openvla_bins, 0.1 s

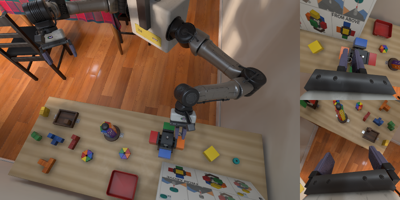R -375 -184 681, 21 81 55, -92 36 -17, 94. L 124 141 656, -6 93 37, -99 -11 10, 15. Base. Camera 864, -5 -43 -90

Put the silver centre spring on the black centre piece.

128 128 128 128 128 128 255 120 129 128 130 129 130 30 128 128 128
